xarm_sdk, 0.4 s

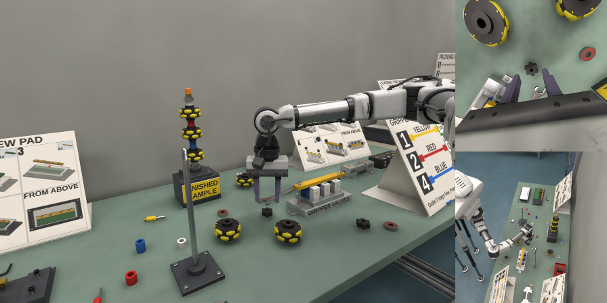R 680 102 911, 0 0 -100, 40 92 0, 44. Base. Camera 82 355 1238, 93 -22 -28, -25 -97 -5
arm.set_servo_cartesian([679.9, 101.7, 910.8, -179.8, 0.2, 156.2])
arm.set_gripper_position(342)
base.move(0.0, 0.0, 0.0)

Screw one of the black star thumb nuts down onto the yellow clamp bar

arm.set_servo_cartesian([679.7, 101.6, 903.9, -180.1, 0.4, 156.3])
base.move(0.0, -0.1, 0.0)
